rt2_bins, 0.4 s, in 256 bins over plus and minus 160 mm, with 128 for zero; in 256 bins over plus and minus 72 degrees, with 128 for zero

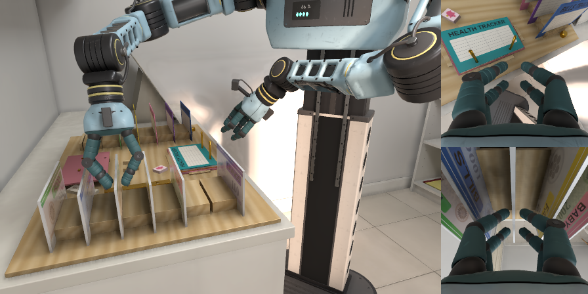R 577 -218 900, 19 23 -95, -77 64 0, 15, tips 19 -15 131, 19 16 131, -19 16 131, -19 -15 131. L 174 -219 886, 6 -70 -71, -91 -34 25, 19, tips 19 18 131, 19 -18 131, -19 -18 131, -19 18 131. Base. Camera 894 213 1140, -79 -51 -34, -54 84 -2

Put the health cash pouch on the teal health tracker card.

0 128 128 128 128 128 128 251 128 132 128 128 124 128 128 124 128 128 132 128 128 128 128 128 128 128 210 128 128 128 128 128 128 128 128 128 128 128 128 128 128 128
